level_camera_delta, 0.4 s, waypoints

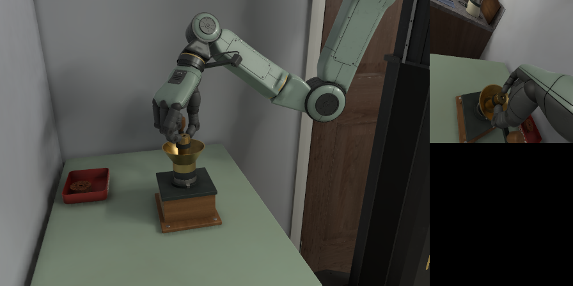R -77 316 782, -1 100 -1, -51 -1 -86, 19, tips 21 27 134, 24 77 128, 8 52 88, -13 48 78. Camera 504, 0 38 92, 100 0 0

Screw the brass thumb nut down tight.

R500505500500469499501t501503495i499504502m500500502r500500502
